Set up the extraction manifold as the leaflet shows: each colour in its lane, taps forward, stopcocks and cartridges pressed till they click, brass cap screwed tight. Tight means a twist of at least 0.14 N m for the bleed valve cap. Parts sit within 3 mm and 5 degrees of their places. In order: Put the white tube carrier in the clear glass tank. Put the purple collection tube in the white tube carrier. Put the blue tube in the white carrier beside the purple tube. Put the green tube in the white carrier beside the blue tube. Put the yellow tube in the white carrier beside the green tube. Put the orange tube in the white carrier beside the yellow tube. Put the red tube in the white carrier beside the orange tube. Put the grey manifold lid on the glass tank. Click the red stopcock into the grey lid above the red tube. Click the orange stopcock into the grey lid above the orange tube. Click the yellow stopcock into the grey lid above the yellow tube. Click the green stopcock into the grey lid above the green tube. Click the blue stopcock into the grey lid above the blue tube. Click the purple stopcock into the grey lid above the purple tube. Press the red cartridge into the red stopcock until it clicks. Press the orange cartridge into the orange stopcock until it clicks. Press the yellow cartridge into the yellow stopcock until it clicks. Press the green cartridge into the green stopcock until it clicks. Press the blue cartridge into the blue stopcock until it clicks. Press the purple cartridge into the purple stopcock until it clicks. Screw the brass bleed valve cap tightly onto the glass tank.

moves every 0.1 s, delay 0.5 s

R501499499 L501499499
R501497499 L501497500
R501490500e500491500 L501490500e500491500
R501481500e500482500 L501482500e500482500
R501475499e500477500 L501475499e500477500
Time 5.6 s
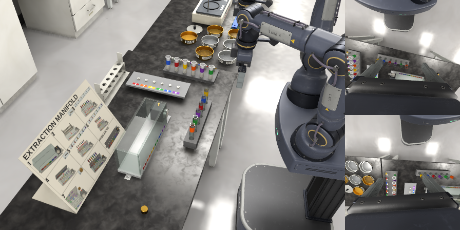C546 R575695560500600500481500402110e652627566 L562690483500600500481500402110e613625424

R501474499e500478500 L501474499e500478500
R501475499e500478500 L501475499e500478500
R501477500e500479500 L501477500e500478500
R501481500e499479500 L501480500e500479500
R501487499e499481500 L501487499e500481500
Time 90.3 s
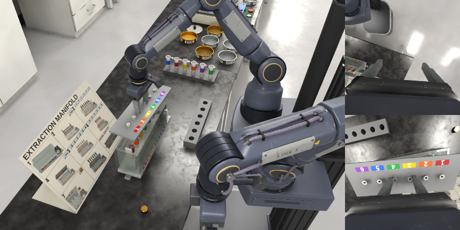C546 R471727477500600500462500407055e530630512 L520675337500600500492500400110e595612362

hold
hold
hold
R501498502
hold
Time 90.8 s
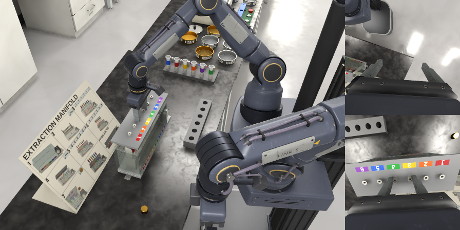C546 R471730474500600500466500406055e528632511 L520675337500600500492500400110e595612362

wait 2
R501504500500499500500
R500510500
R500513500
R501512500
R501511500
R502510501
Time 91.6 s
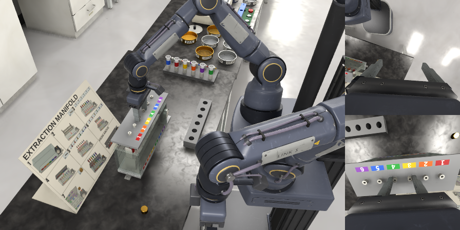C546 R471730475500600500466500406055e528632511 L520675337500600500492500400110e595612362

R501508501
R501506501
R501503500
hold
hold
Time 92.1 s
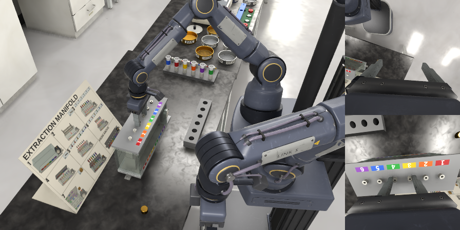C546 R470738474500600500466500406055e525635511 L520675337500600500492500400110e595612362

R502501501500500500511
hold
hold
hold
hold
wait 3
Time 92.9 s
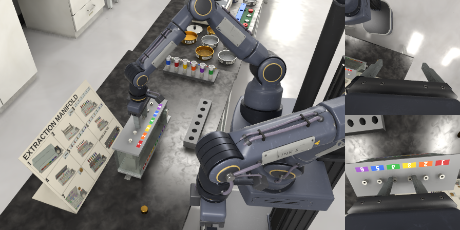C546 R470739475500600500467500406055e524636510 L520675337500600500492500400110e595612362

R501487500
R502476502
R506472510500497501500
R512478520500493500462
R519485533500489500500
R525491542500485500500
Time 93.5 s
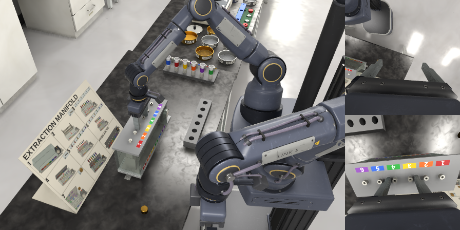C546 R471738475500600500467500406066e525636510 L520675337500600500492500400110e595612362

R528495548500484500500
R529498549500484500500
R529501549500483500500
R528503547500483499500
R528504548501483499500e528496523
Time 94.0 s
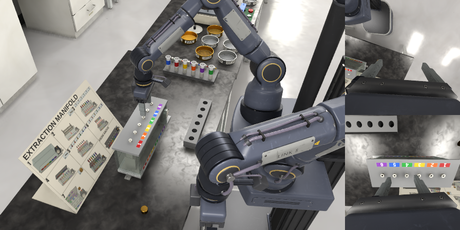C546 R478728487500600500481500402049e536627520 L520675337500600500492500400110e594612362

R528505548501484500500
R529506549500484500500
R529507548500483500500
R528508548500483500500
R527508547500484500500
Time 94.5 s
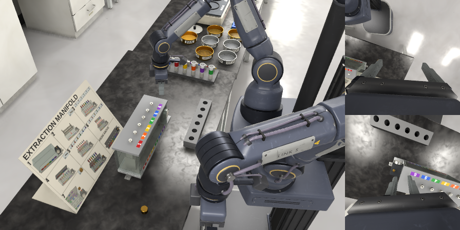C546 R493729512500600500512500401028e552623533 L520675337500600500492500400110e594612362

R528508546500484500500
R528509546501484500500
R529510548501483500500
R528510548501483500500
R528511546500484500500
